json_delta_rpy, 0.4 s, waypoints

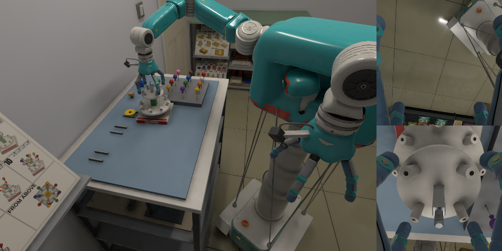R 329 -558 1014, -1 1 -100, -99 12 1, 104, tips 0 -59 123, 59 0 124, 0 59 124, -59 0 123. L 429 128 1125, 0 0 -100, 0 -100 0, 126, tips 0 73 123, 73 0 123, 0 -73 123, -73 0 123. Base. Camera 771 155 1473, -52 -57 -64, -72 70 -4

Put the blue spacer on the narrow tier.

{"right": {"position": {"x": -16.7, "y": -41.9, "z": 55.3}, "rotation": {"roll": -0.7, "pitch": 0.1, "yaw": 7.4}, "thumb": {"thumb_x": 0.0, "thumb_y": -0.2, "thumb_z": 0.0}, "index": {"index_x": 1.1, "index_y": 0.0, "index_z": -0.2}, "middle": {"middle_x": 0.0, "middle_y": -0.3, "middle_z": -0.1}, "ring": {"ring_x": 0.3, "ring_y": 0.0, "ring_z": -0.1}}, "left": {"position": {"x": -0.3, "y": 0.2, "z": 0.1}, "thumb": {"thumb_x": 0.0, "thumb_y": 0.1, "thumb_z": 0.0}}}
